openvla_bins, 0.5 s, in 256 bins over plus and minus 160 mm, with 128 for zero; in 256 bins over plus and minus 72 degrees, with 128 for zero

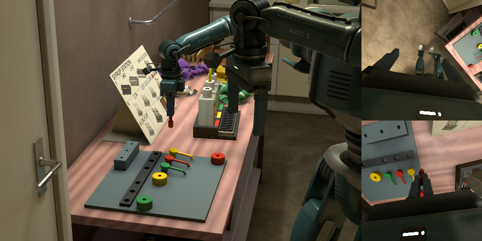R -33 -29 1943, 0 92 39, 18 -38 91, 9. L 128 -5 1166, 0 92 39, -33 -37 87, 110. Base. Camera 884, 0 -92 -39

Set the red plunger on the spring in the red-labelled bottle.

176 67 174 128 128 128 17 128 128 128 128 128 128 255 128 128 128
